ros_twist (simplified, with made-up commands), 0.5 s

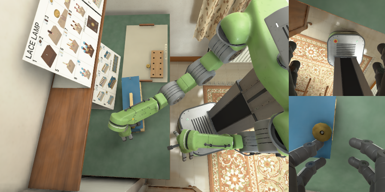R 647 -40 155, 1 0 -100, 5 100 0, 40, tips 18 -28 147, 18 28 147, -18 28 147, -18 -28 147. L 374 120 179, 1 0 -100, 0 -100 0, 126, tips 18 74 147, 18 -74 147, -18 -74 147, -18 74 147. Base. Camera 514 168 1213, -2 -34 -94, -96 27 -8

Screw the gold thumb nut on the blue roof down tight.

right_twist: {linear: {x: 0.000, y: 0.000, z: 0.023}, angular: {x: 0.00, y: 0.00, z: 0.00}}
right_gripper: {position: 0.035}
right_thumb: {thumb_x: 0.000, thumb_y: 0.002, thumb_z: -0.001}
right_index: {index_x: 0.000, index_y: 0.000, index_z: 0.000}
right_middle: {middle_x: 0.000, middle_y: 0.000, middle_z: 0.000}
right_ring: {ring_x: 0.000, ring_y: 0.000, ring_z: 0.000}
left_twist: {linear: {x: 0.000, y: 0.000, z: 0.000}, angular: {x: 0.00, y: 0.00, z: 0.00}}
left_gripper: {position: 0.126}
left_thumb: {thumb_x: 0.000, thumb_y: 0.000, thumb_z: 0.000}
left_index: {index_x: 0.000, index_y: 0.000, index_z: 0.000}
left_middle: {middle_x: 0.000, middle_y: 0.000, middle_z: 0.000}
left_ring: {ring_x: 0.000, ring_y: 0.000, ring_z: 0.000}
cmd_vel: {linear: {x: 0.000, y: 0.000}, angular: {z: 0.000}}
